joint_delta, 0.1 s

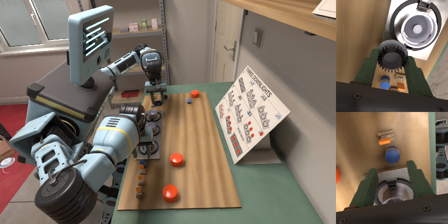R joints 143 54 -95 132 105 -90 -13, 388 -208 73, 0 0 -100, -100 -2 0, 46. L joints 144 42 -94 119 -72 91 -12, 432 161 98, -1 1 -100, -100 -3 1, 41. Torso joints 288. Base. Camera 552 -723 643, -6 82 -57, 100 2 -8

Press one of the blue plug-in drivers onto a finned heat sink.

R490523494511485500492500 L498457512535506479582490 B500500500
